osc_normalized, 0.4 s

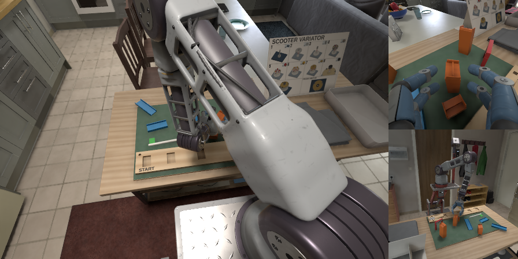R 639 9 122, 67 -55 -50, -63 -77 0, 54, tips 18 -36 147, 18 35 147, -18 35 147, -18 -35 147. Base. Head -8 55. Camera 170 180 736, 57 -8 -82, -14 -99 0

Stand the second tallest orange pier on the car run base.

[0.111, -0.085, -0.201, 0.000, 0.000, 0.000, 0.57, 0.000, 0.079, -0.015, 0.000, -0.093, -0.021, 0.000, -0.093, -0.021, 0.000, 0.093, -0.021, 0.000, 0.000, 0.000, 0.000, 0.000]
